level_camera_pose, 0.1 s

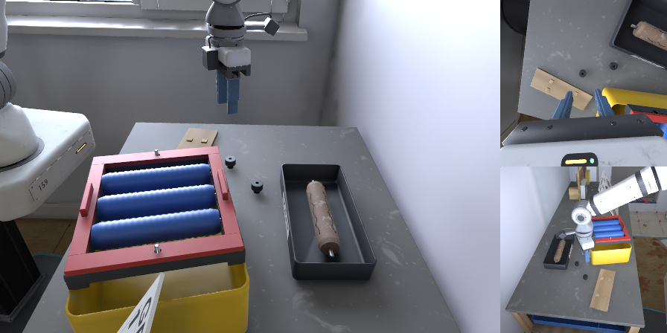R -38 315 669, -1 100 0, 44 0 -90, 41. Camera 482, 1 58 82, 100 -3 0
R490579417499600500544500410041

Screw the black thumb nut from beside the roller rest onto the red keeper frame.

R492593419499600500562501422044
